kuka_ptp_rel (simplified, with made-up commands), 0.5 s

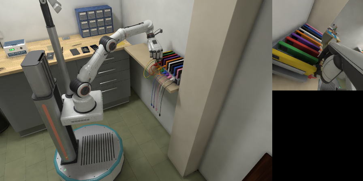R joints -34 43 49 -83 127 67, 682 247 987, 6 -4 -100, 16 -99 4, 0, tips 21 54 154, 26 77 157, 10 64 89, -15 61 79, -31 59 72. Torso joints 392. Base. Camera 271 -1060 1728, 13 78 -61, 98 -18 -1

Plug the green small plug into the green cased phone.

PTP_REL {A1 -0.19, A2 -1.68, A3 2.35, A4 0.60, A5 -0.73, A6 1.05}
GRIP(0.5)
SET_thumb({thumb_x -6.6, thumb_y -22.4, thumb_z 10.1})
SET_index({index_x -4.2, index_y 23.0, index_z 12.6})
SET_base({forward 0.4, left 0.1, turn_left 0.00})
